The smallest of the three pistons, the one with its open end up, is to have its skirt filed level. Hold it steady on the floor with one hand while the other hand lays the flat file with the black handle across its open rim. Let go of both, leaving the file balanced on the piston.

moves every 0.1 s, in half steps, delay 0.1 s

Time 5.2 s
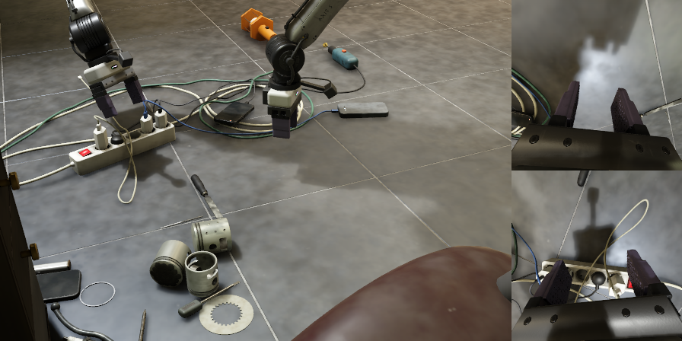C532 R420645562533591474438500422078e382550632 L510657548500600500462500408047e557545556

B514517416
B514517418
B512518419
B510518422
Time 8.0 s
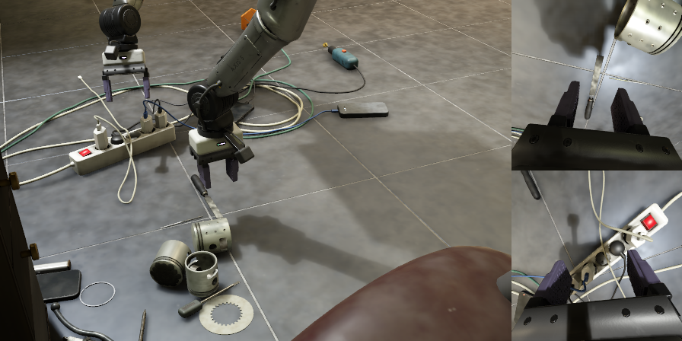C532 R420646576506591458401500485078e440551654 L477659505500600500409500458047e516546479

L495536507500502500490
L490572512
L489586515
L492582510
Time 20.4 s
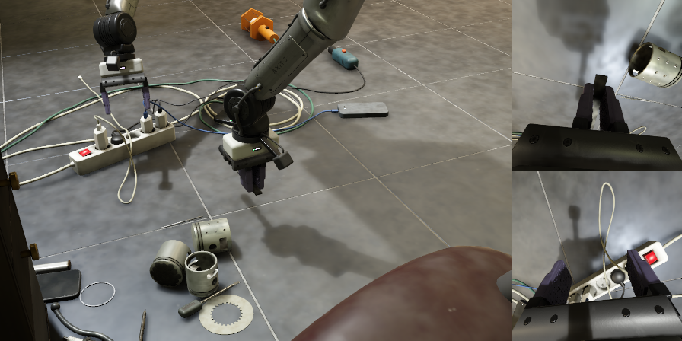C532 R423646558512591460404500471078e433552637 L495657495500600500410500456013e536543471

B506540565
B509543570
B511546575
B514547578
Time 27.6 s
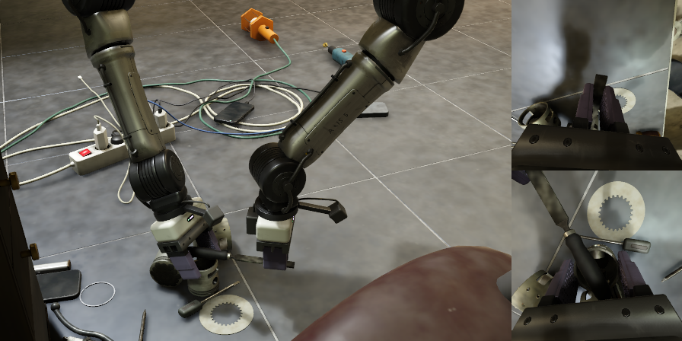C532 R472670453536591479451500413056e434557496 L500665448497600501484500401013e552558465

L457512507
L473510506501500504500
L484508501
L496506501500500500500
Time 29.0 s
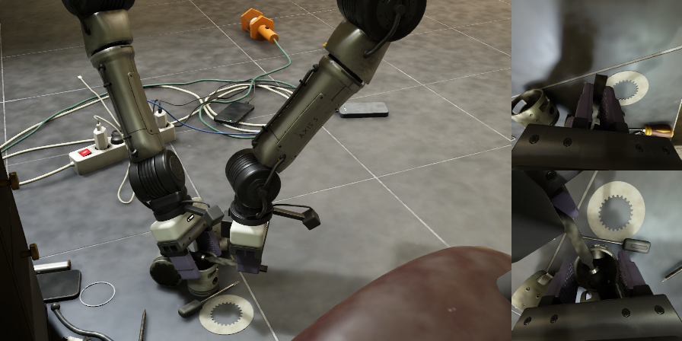C532 R472670452537591479451500413056e434557496 L492668449494600501484500401013e543557463

hold
hold
hold
hold
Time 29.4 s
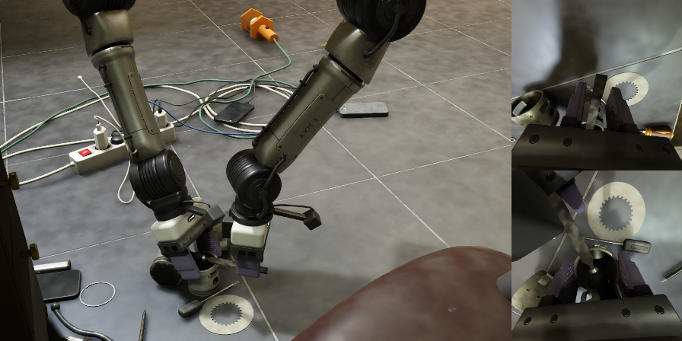C532 R472670452536591479451500413056e434557496 L493668449495600501484500401032e542557463

hold
R500500500500500500522 L500498500
L500488500
L504476499
L512456499
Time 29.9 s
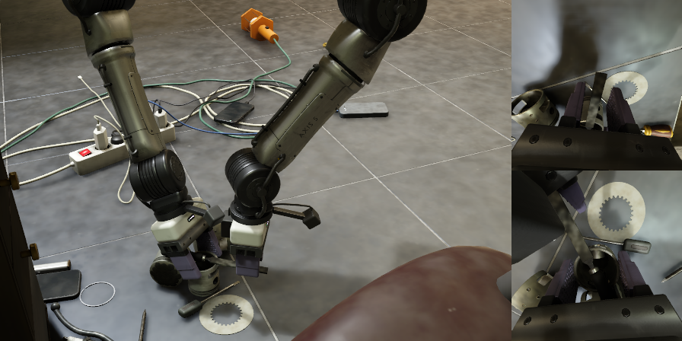C532 R472670452537591479451500413056e434557496 L492667449495600501484500401032e544557464

L520440498500500500540
L532428495500500500540
R502498500 L540424494500500500540
R498492502 L543430493500500500540
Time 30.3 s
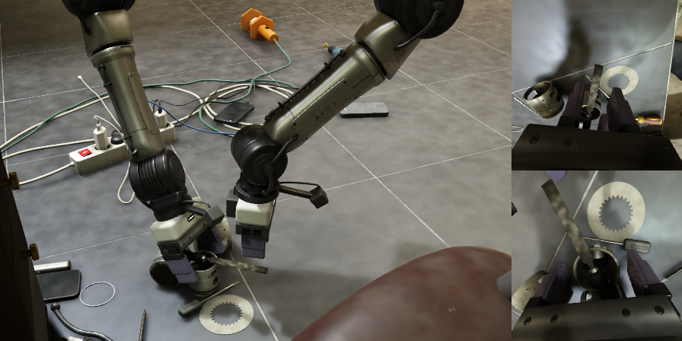C532 R472670452537591479451500413078e434557496 L496655449495600501484500401038e559557468

R491480506 L543440493
R480456510 L538452496
R469432517 L530464498
R460414523 L520476498
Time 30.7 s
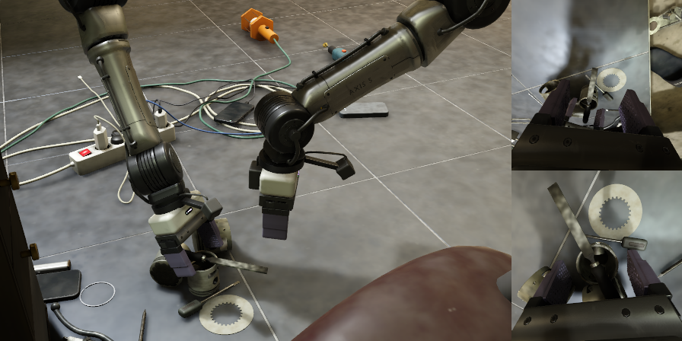C532 R471665453537591479451500413078e428556503 L506642447495600501484500401074e575555470

R458406523 L512486499
R459406521 L506494499
R465414518500500498500
R476436513
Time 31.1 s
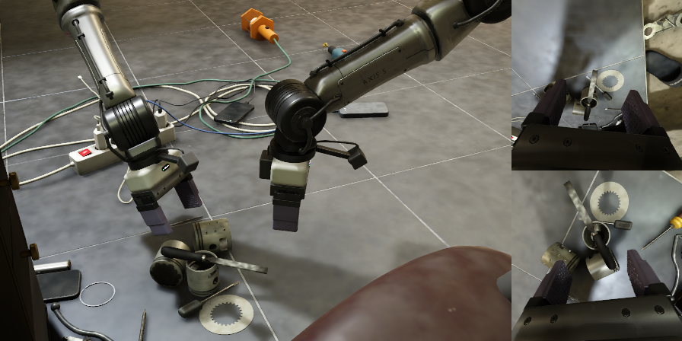C532 R462646458536591479451499413078e412551521 L509638447495600501484500401078e580554470

R488460509
R497480503
hold
hold
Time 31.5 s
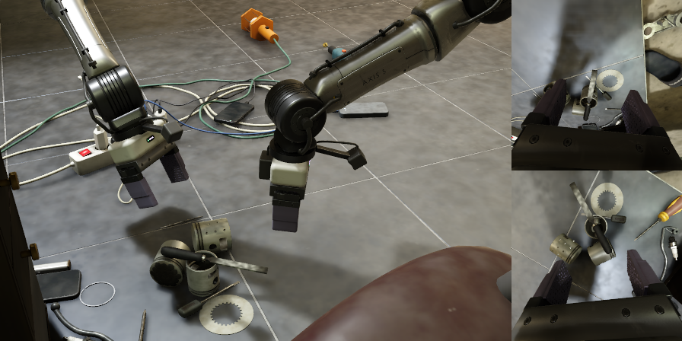C532 R458636460537591479451500413078e406547527 L509638447495600501484500401078e580554470

R500500500
hold
hold
L498498500
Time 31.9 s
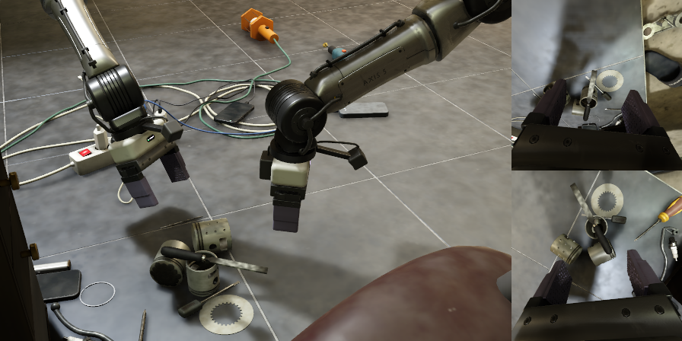C532 R458636460537591479451500413078e405547527 L509638447495600501484500401078e580554470

L498498500
hold
hold
hold
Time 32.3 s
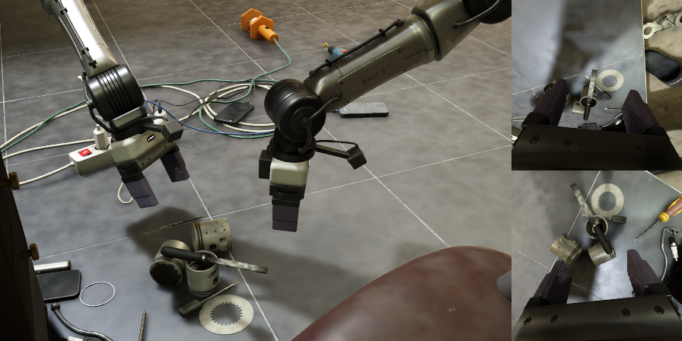C532 R458636460537591479451500413078e405547527 L509638447495600501484500401078e580554470

hold
hold
hold
hold
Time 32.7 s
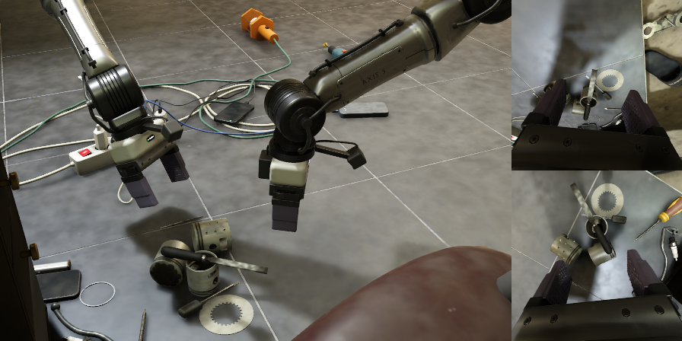C532 R458636460537591479451500413078e405547527 L509638447495600501484500401078e580554470

hold
hold
hold
hold
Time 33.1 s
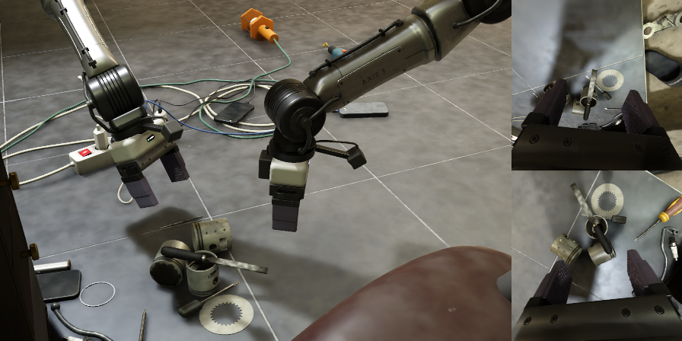C532 R458636460537591479451500413078e405547527 L509638447495600501484500401078e580554470

done
